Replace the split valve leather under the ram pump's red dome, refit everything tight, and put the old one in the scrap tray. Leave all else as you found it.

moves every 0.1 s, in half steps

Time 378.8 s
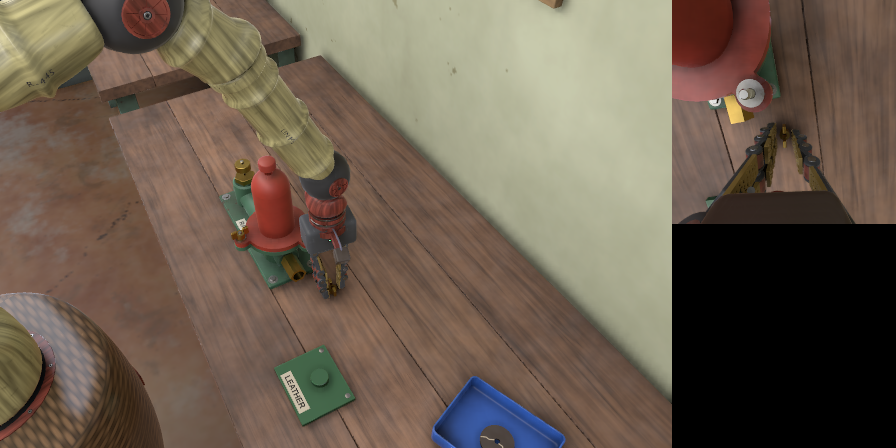C546 R489718421499600500594501534023e444559388

R498508498
R498500498
hold
R500498500500500500485
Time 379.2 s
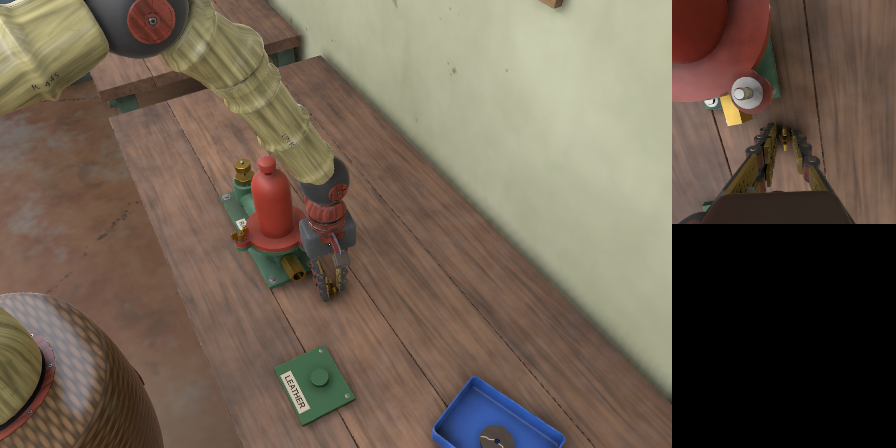C546 R489720421500600500594500534023e444560388

R498498500
hold
hold
hold
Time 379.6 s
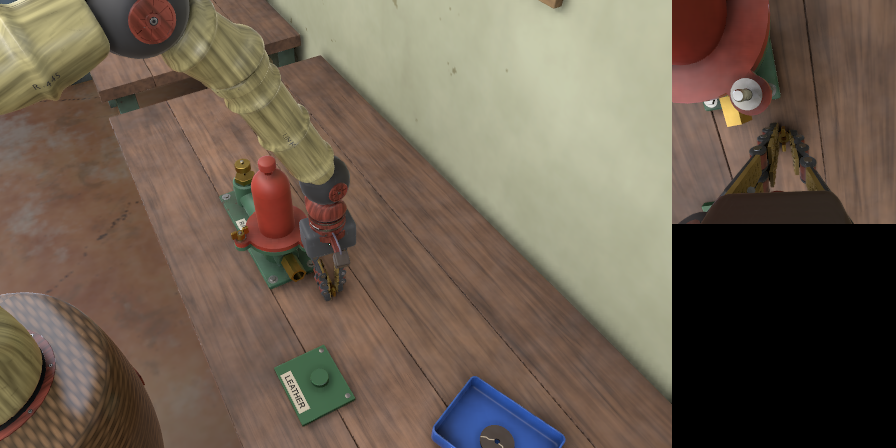C546 R489720421500600500594500534015e444561389

hold
hold
hold
hold
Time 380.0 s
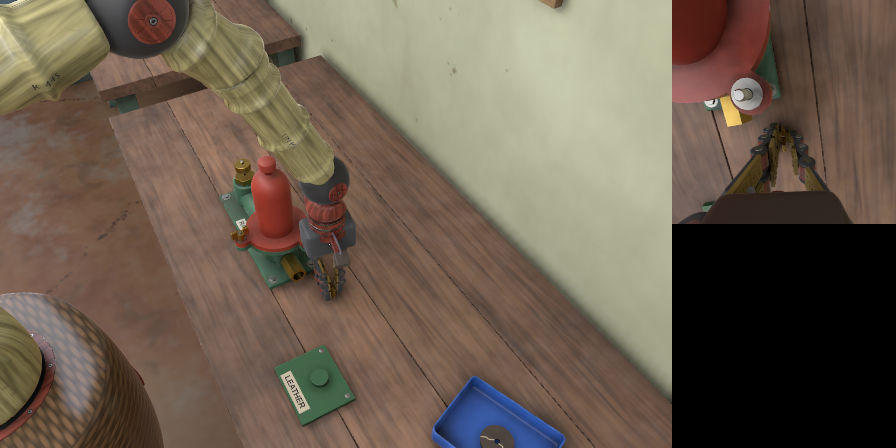C546 R489720421500600500594500534014e444561388

hold
hold
hold
R498482498
R498464498
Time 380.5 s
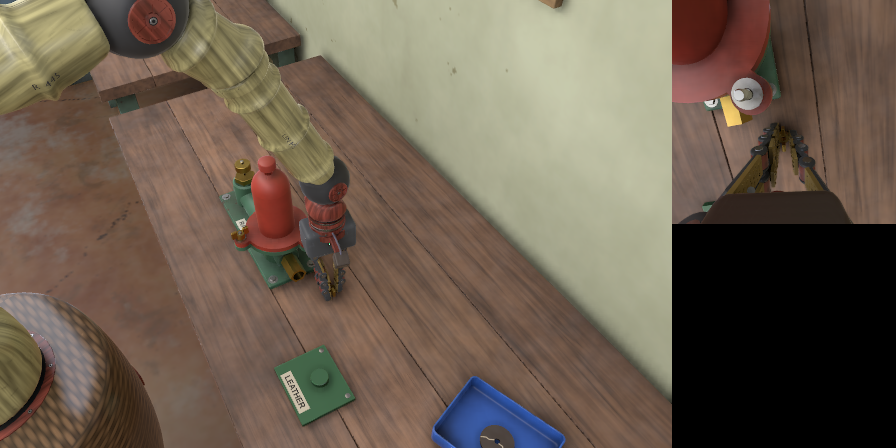C546 R489719421500600500594500534014e444560388

R500438500
R498420498
R498400500500496500500
R496394501500490500500
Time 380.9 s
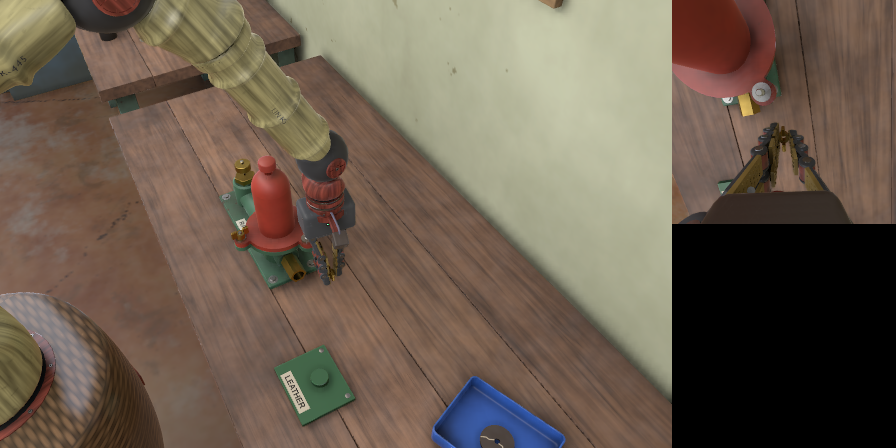C546 R489704421500600501594499535014e438550384

R490396511498462500500
R481412521498432502500
R471442536498416502500
R461470547500412502500
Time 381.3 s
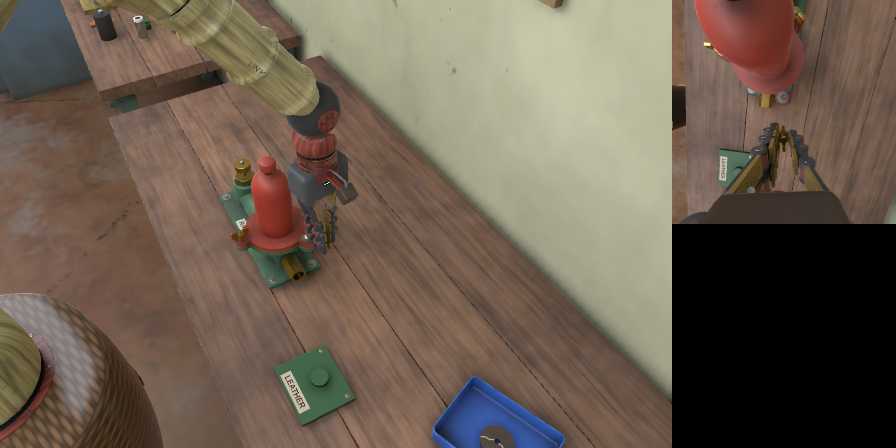C546 R486687425500600500573500568014e430540381

R454496552500420500500
R458506551502430500500
R469516534500454500500
R484518516502474500500
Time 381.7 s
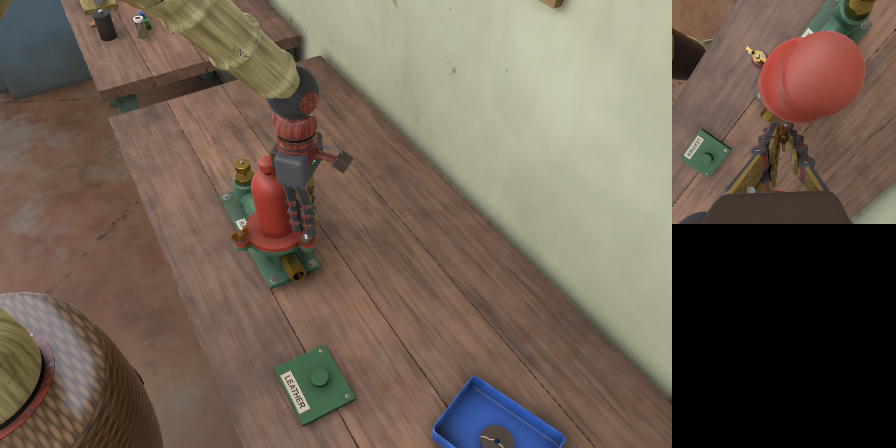C546 R478688435500600499533501594014e426541387

R493514503502490500500
hold
hold
hold
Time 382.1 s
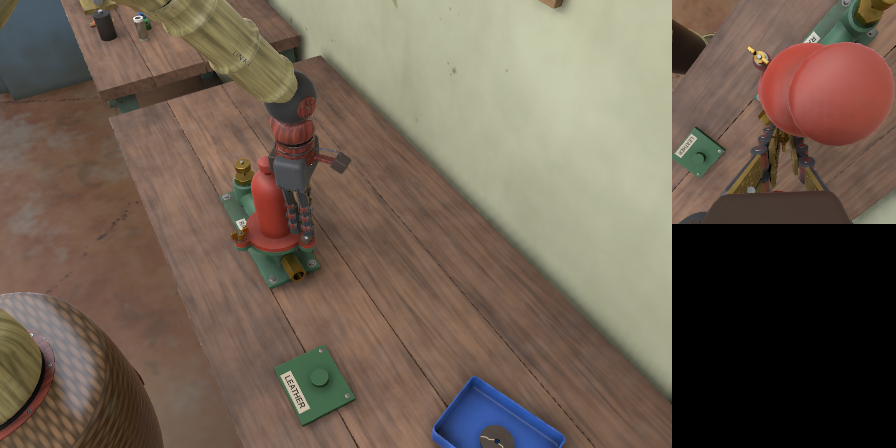C546 R477690436500600500529500596014e427542387

hold
hold
R500498498
R500502498
R500506498
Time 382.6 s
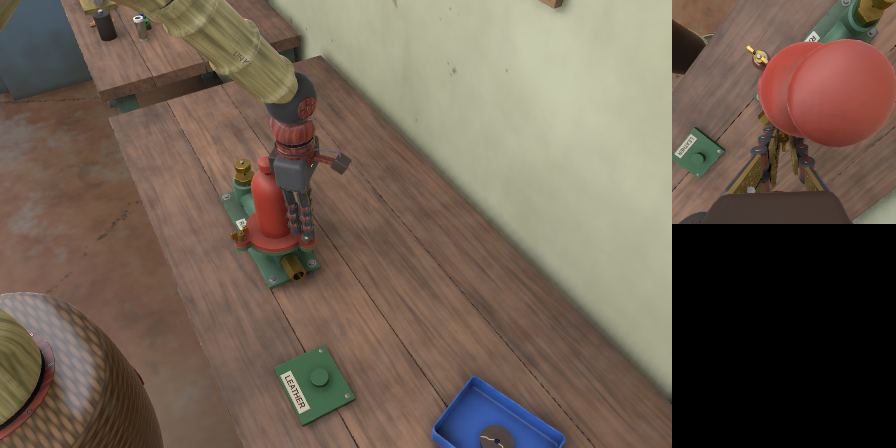C546 R477691436500600500529500596014e427542388

R498508498
R498508498
R498506498
R500506498
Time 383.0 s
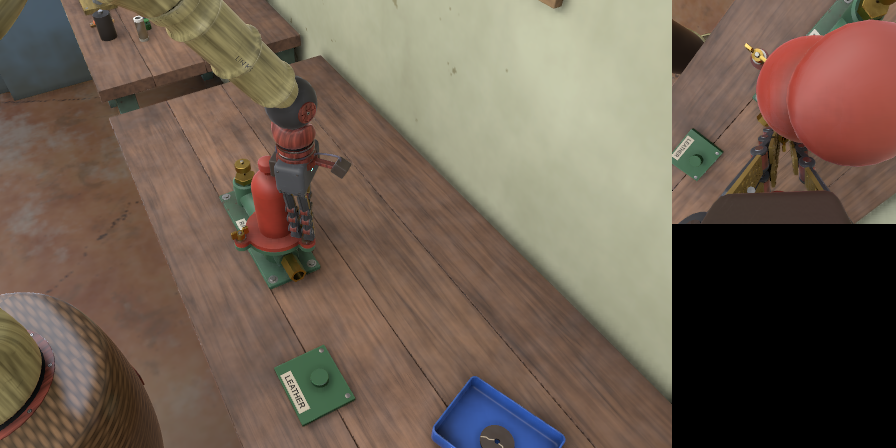C546 R477693436500600500529500596014e427543388

R500506498
R500508498
R498508498
R499508496
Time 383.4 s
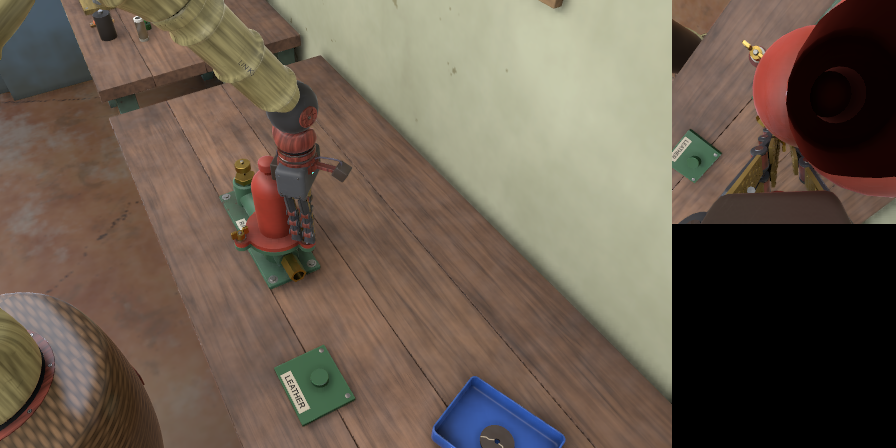C546 R477695436500600500529500596014e428544389

R498496498
hold
hold
hold
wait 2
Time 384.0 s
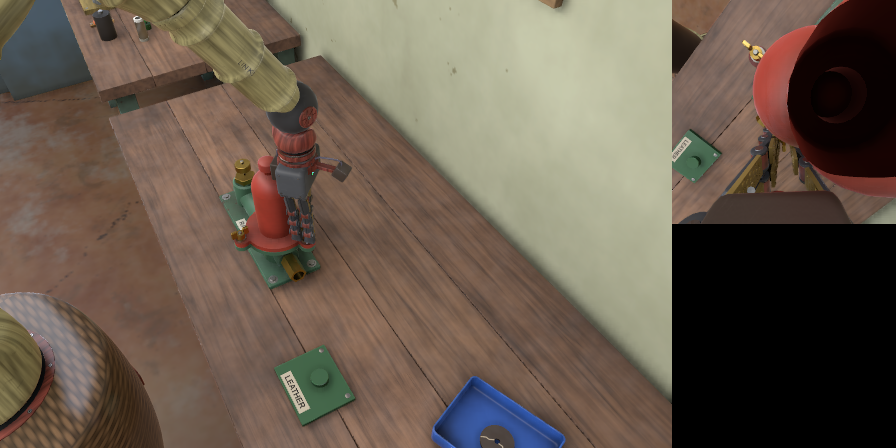C546 R477695436500600500529500596014e428544389

R498498498500546500500
R498498498500592500500
R498498498500616500500
R498498498500618500500
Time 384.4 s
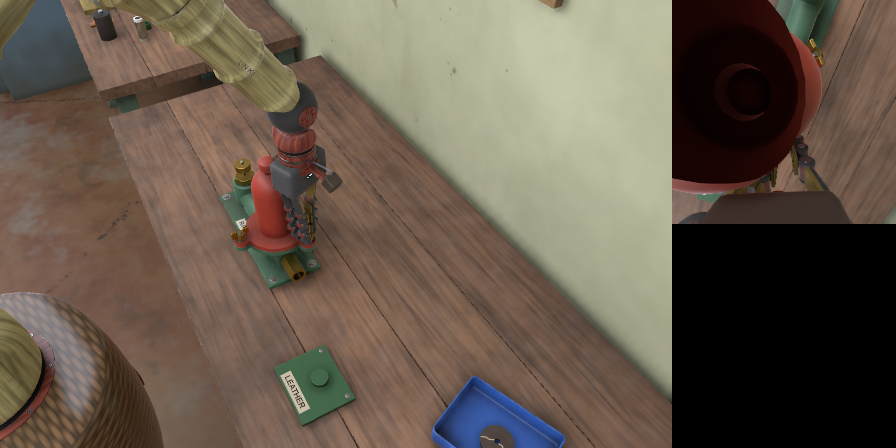C546 R478695436500600500572500570014e428544389

R496498497500618500500
R496498497502618500500
R496498497502618500500
R496498497502620500500
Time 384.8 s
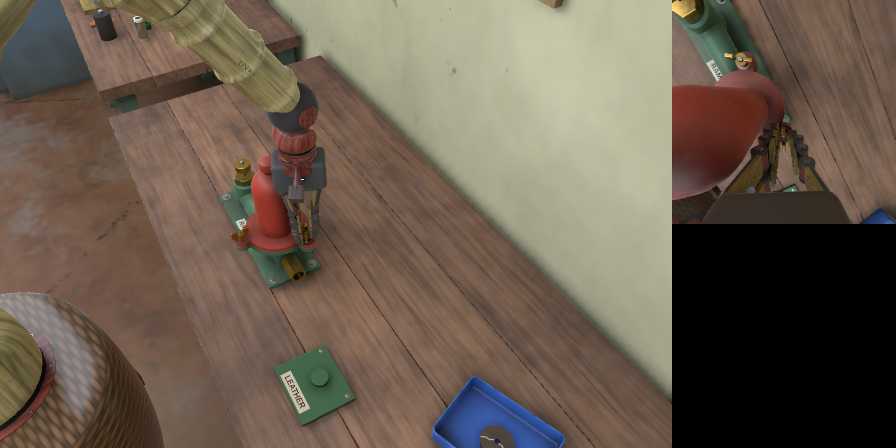C546 R478695436500600500600500494014e428544389

R496498497500620500500
R496498497500618500500
R494500499502618500500
R494500499502610500510
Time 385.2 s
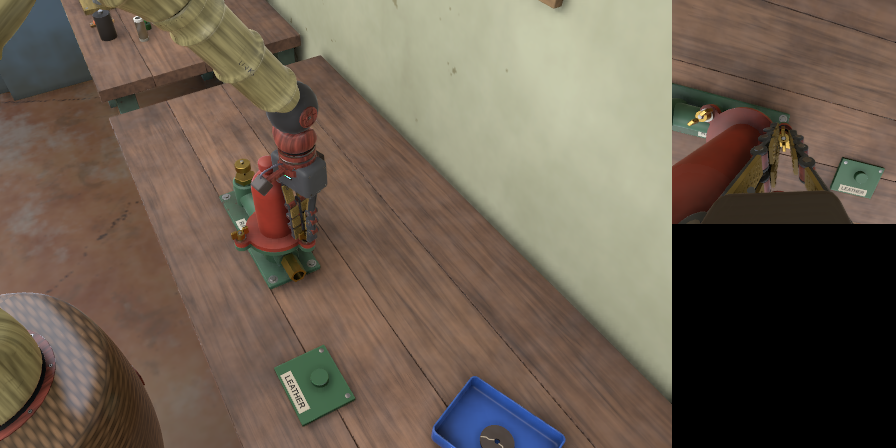C546 R478695436501600500563500422014e428544389

R494500499500572502506
R496500499500530502500
hold
hold
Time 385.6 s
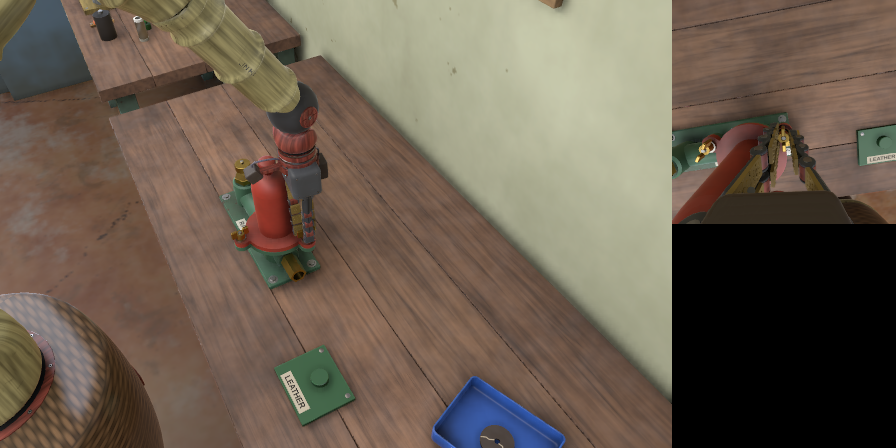C546 R478695435500600500535500406017e428545389

R496498499
R498492498500496500500
R500470498500484500500
R500450498502464500500
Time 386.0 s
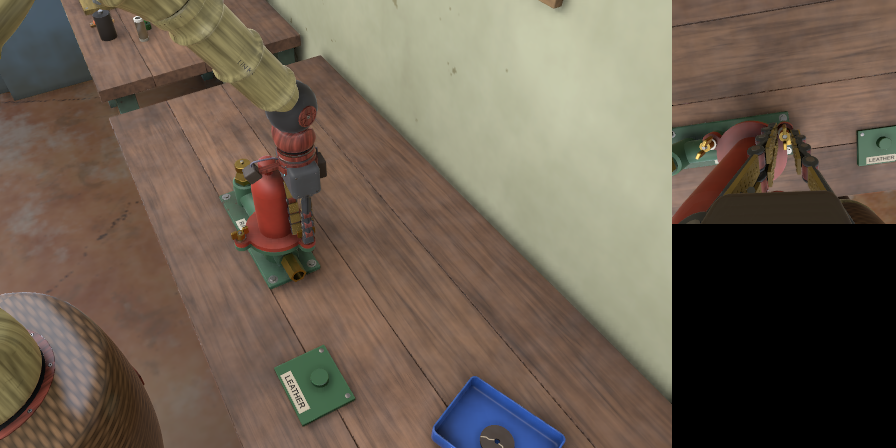C546 R477694436500600499539499408020e428544389

R500456498502430500500
R499480496500402500500
R500496498498386500500
R502498500500384500500
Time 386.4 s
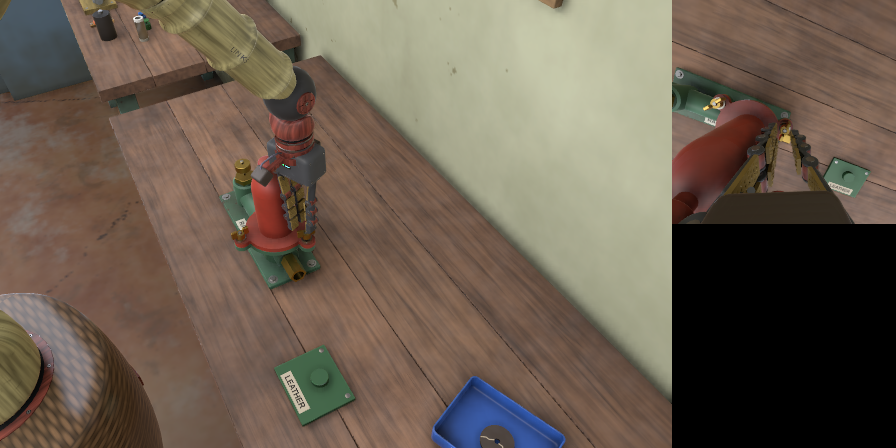C546 R477689436500600500585500447020e426541387

R500498498500384500500
R499498496500384500500
R499496496500382498500
R498496498500382500500
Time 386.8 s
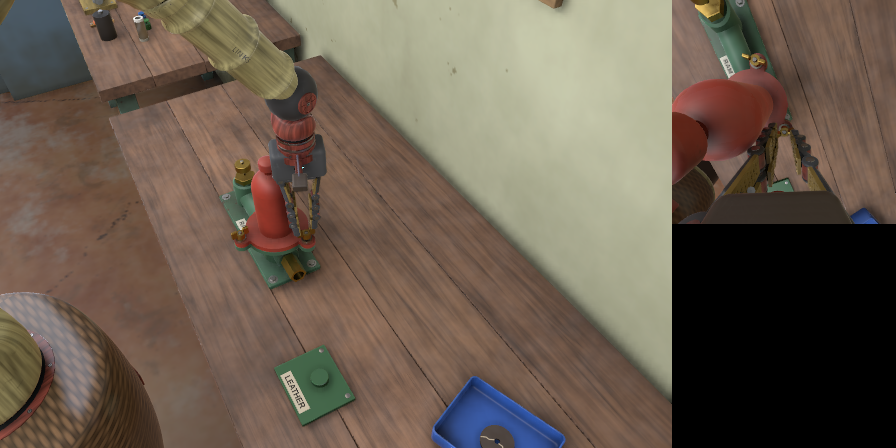C546 R477689436500600500597500525020e426541387

R498496498500382500500
R500498498500384500500
R500498498500384500500
R498496498500384500500
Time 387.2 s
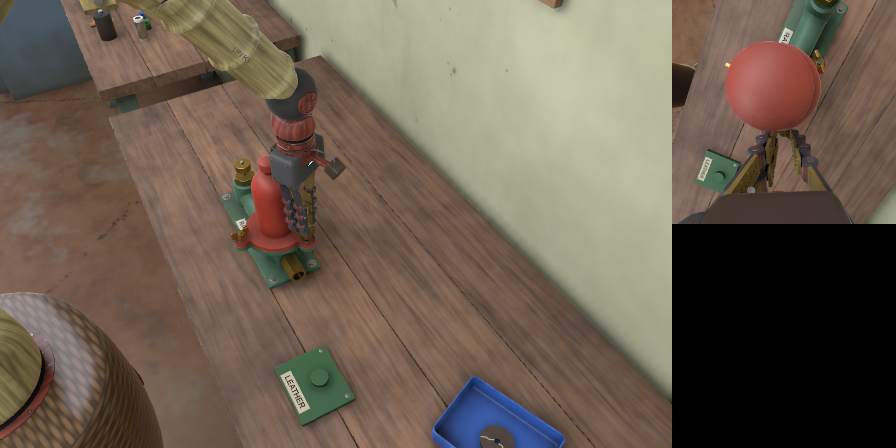C546 R477689436500600500548500588020e426541387

R498496498500382500500
R498500498500392498500
R500514498500444500500
R498526498500508500500
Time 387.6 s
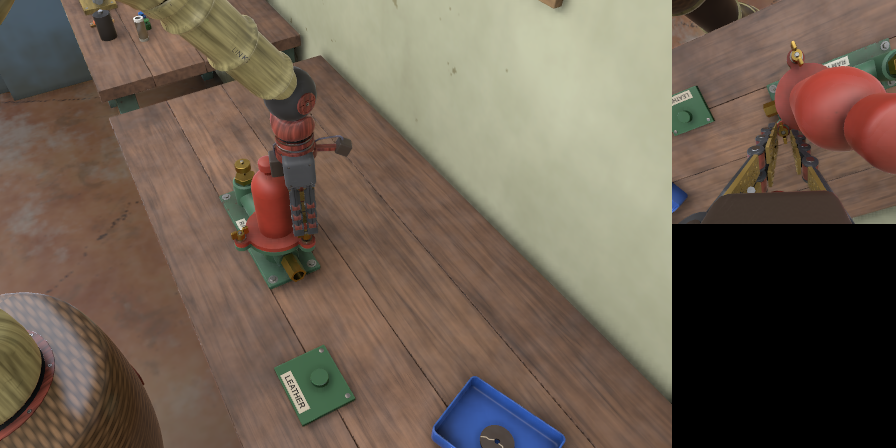C546 R477690436500600500483500599020e426542388

R500522498502566500500
R498508498502600500500
R501496496502616500500
R499496496500620500500
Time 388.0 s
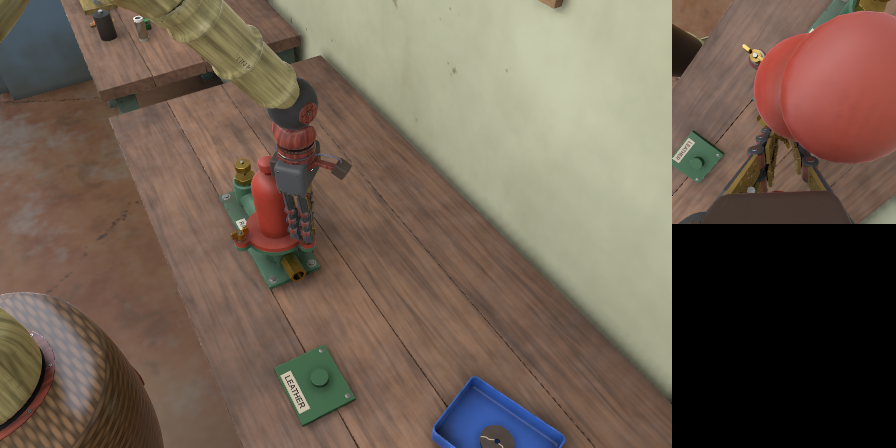C546 R477693436499600500541500591020e428543388

R500496498500620500500
R500496500500620500500
R500496500500620500500
R500496500500620500500
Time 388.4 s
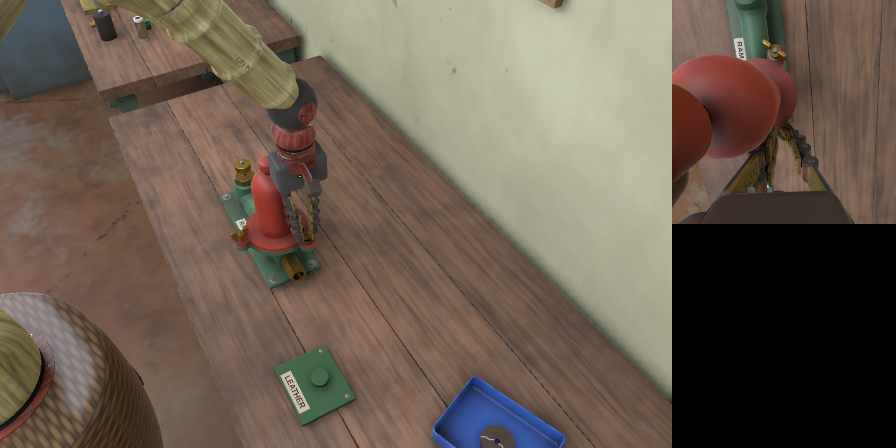C546 R477693436500600500595500530020e428543388

R500496498500620500500
R500496498500620500500
R500498498500620500500
R501498496500620500500
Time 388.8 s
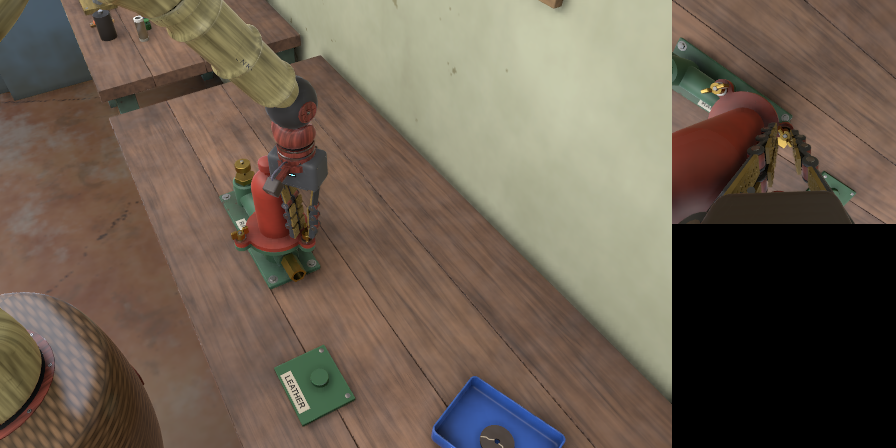C546 R477693436500600500586500449021e428543389

R499498496502620500500
R499498496502620500500
R499498496500620500500
R497494495500608500500
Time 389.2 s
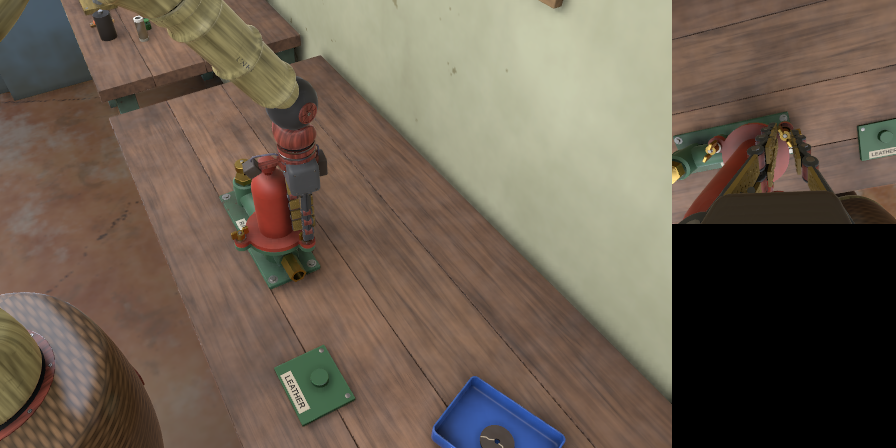C546 R478693436500600500520500402021e428543389

R497480495500556500500
R497468495500494500500
R498470498500436500500
R498486498500400500500
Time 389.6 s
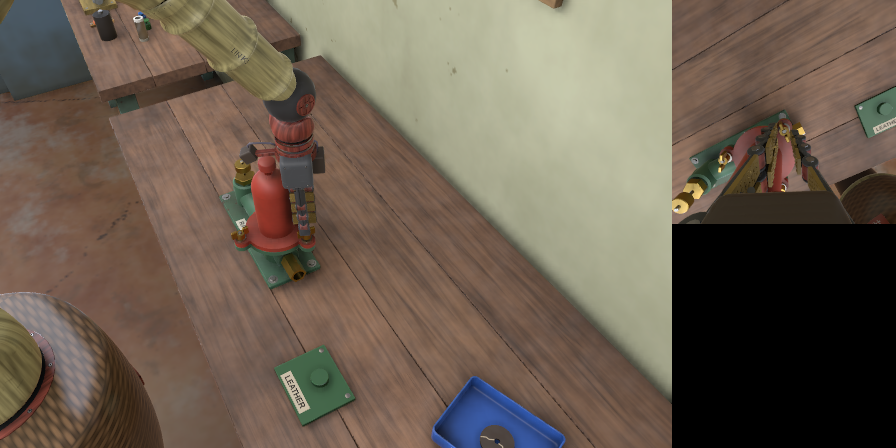C546 R477689436501600500513500401020e426541387

R500496498500384500500
R502498498498380500500
R500498498498380500500
R498498498500380500500
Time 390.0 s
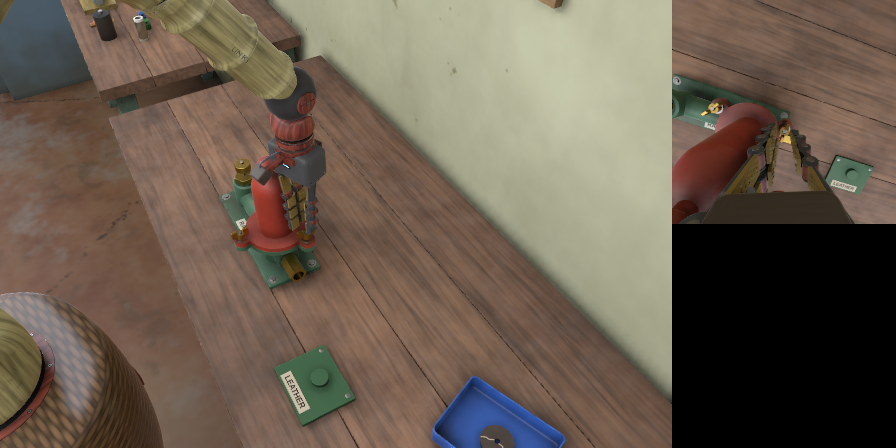C546 R477689436500600500582500442020e426541387

R498496498500380500500
R500496498500380500500
R500496498500380500500
R500498498500380500500
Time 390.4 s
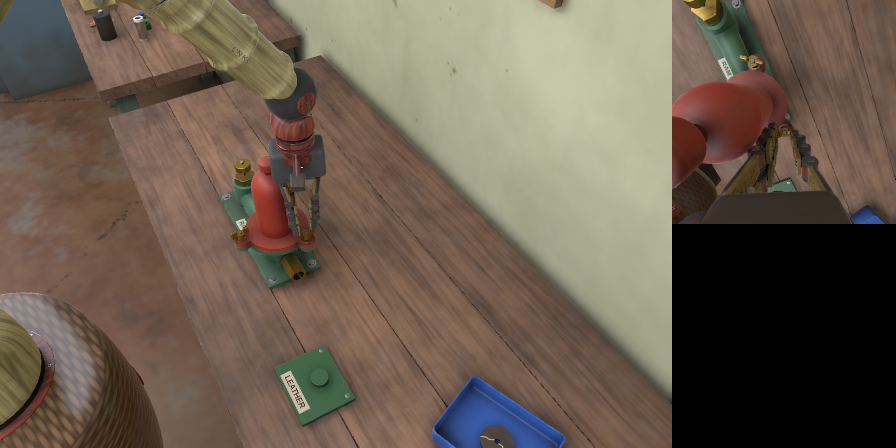C546 R477689436500600500598500522020e426541387

R500498498500382500500
R498498498500382500500
R499496496500380500500
R499496496500380500500
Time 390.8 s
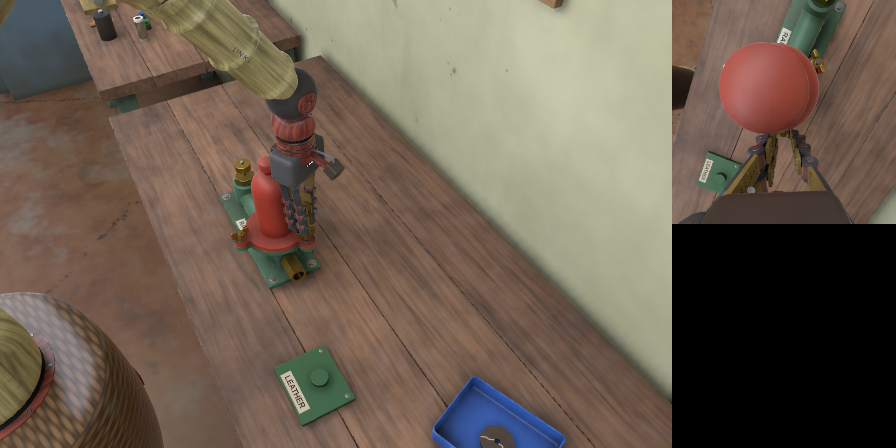C546 R477689436500600500549500587020e426541387

R500496498500380500500
R500498498500388500500
R498498498500426500500
R498496498
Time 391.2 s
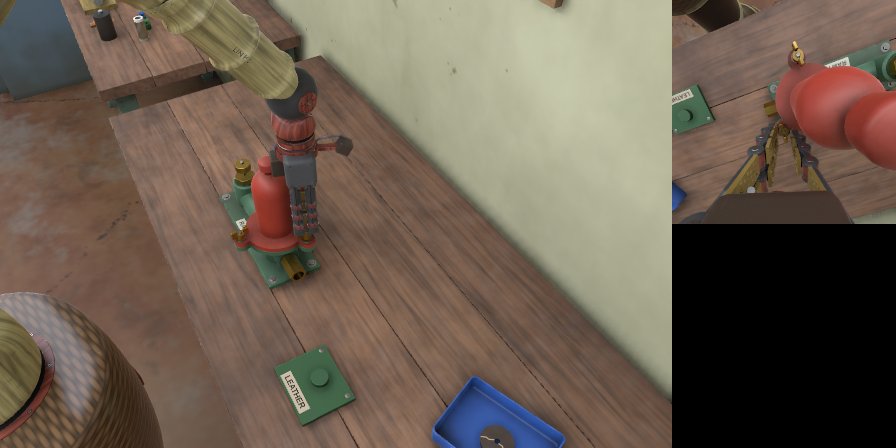C546 R477689436500600499479501598020e426541387

R498496498
hold
R500498498502500500500
hold
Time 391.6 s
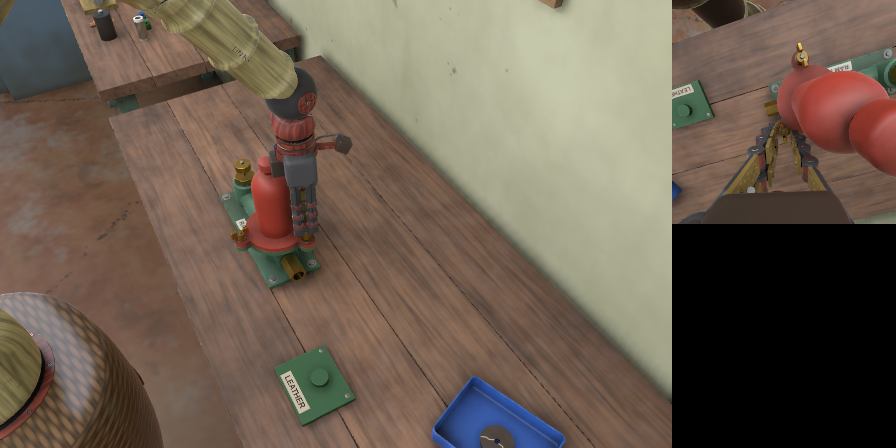C546 R477689436500600500477500597020e426541387

hold
R499496496
R499504496500510500500
R498520498500524500500
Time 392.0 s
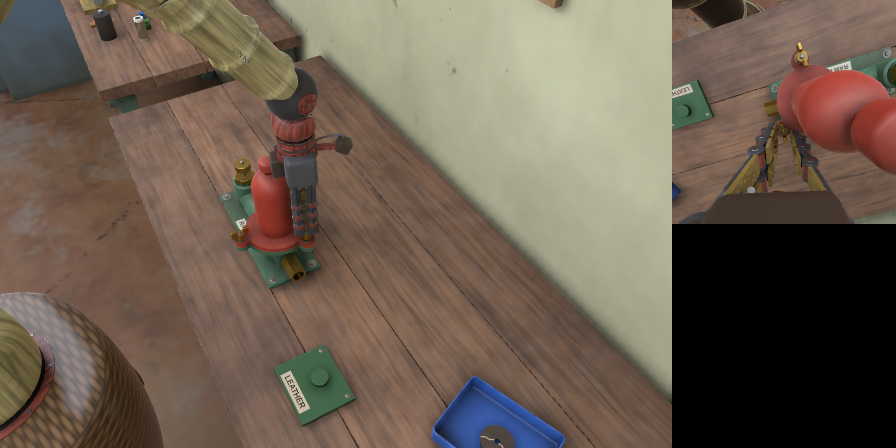C546 R477689436500600500479500598020e426541387

R500526498500554500500
R500516498500586500500
R500502498500610498500
R498496498500618498500
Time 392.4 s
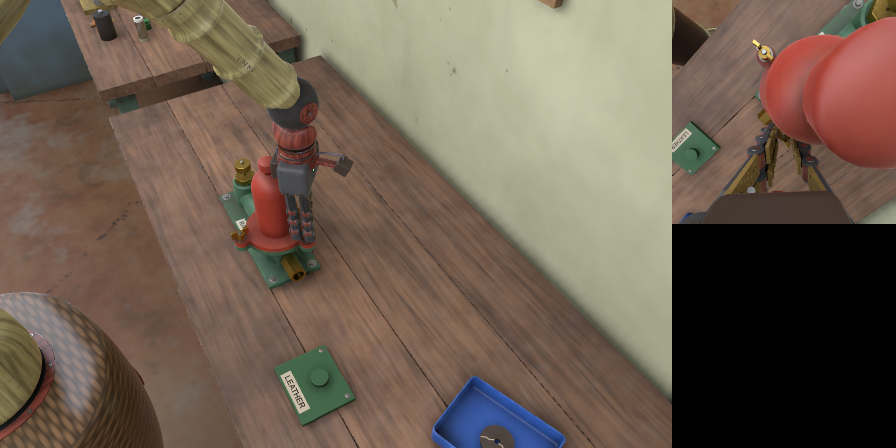C546 R478693436500600500532500595021e428543389

R498496498500620500500
R498496500502620500500
R500498500502620500500
R500498500500620500500
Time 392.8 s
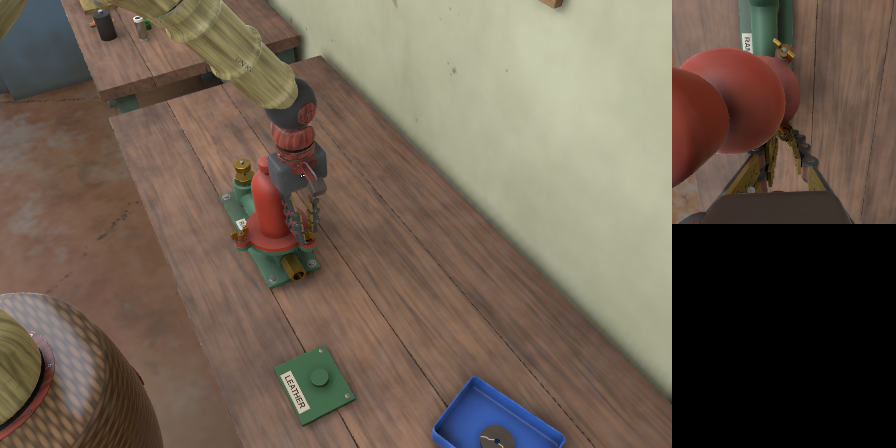C546 R477693436500600500592500540021e428543388

R500498498500620500500
R500496498500620500500
R501496496500620500500
R501496496500620500500
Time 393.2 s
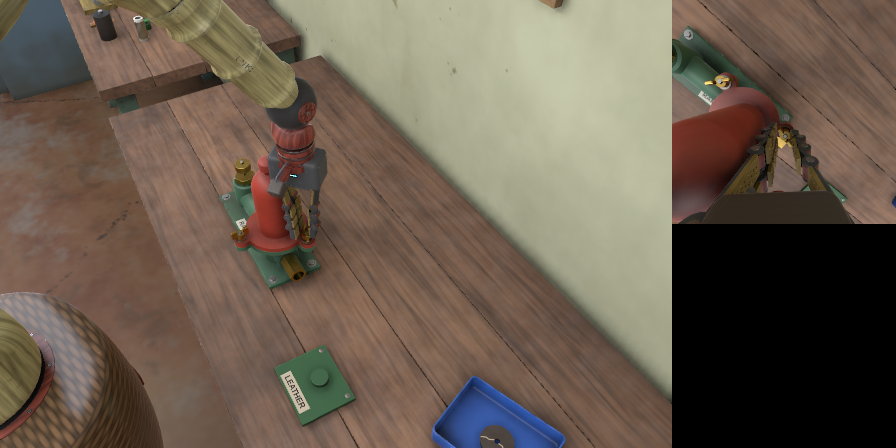C546 R477693436500600500591500459021e428543389

R499498496502620500500
R499498496502620500500
R499498496500620500500
R499498496500618500500
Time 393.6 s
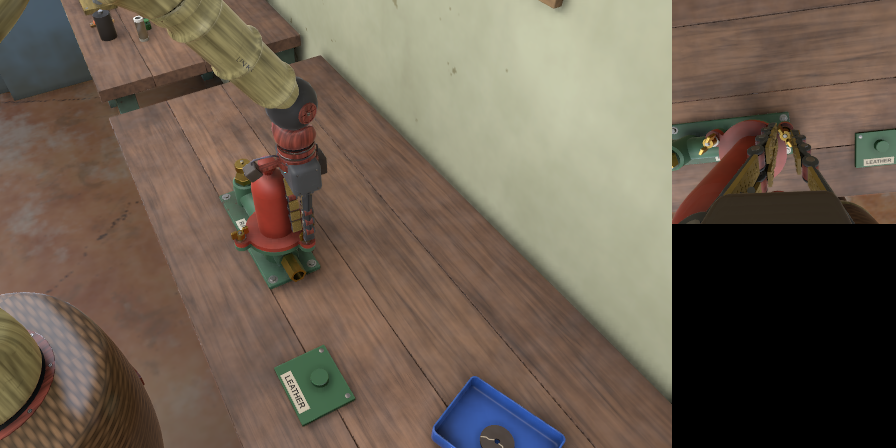C546 R478693436500600500530500405021e428543389

R497488495500584500500
R497472495500526500500
R499466496500462500500
R500478498500414500500
